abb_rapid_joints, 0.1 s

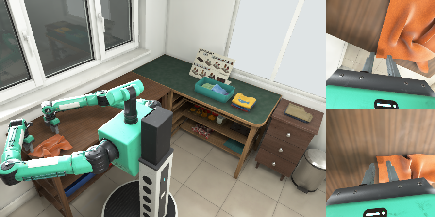R joints 85 -4 -85 55 -96 92 -33, 678 98 801, -4 0 -100, -100 -2 4, 30. L joints 85 45 -86 84 88 -90 -38, 665 305 799, -3 -1 -100, -97 -23 3, 31. Torso joints 482. Base. Camera -588 765 1963, 40 -69 -60, -84 -53 5
T_ROB_R: MoveAbsJ [84.8,-3.5,-85.2,54.5,-95.8,92.2,-33.4], vmax, fine, tool0;
T_ROB_R: g_MoveTo 29.8;
T_ROB_L: MoveAbsJ [84.6,45.3,-86.2,83.8,87.7,-90.4,-38.3], vmax, fine, tool0;
T_ROB_L: g_MoveTo 31.5;
Set_torso [482.2];
Set_base [0.0,0.0,0.0];

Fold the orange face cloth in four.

T_ROB_R: MoveAbsJ [83.6,-3.5,-85.9,54.3,-96.4,91.0,-33.7], vmax, fine, tool0;
T_ROB_L: MoveAbsJ [84.2,45.2,-87.8,83.8,87.5,-88.4,-38.2], vmax, fine, tool0;
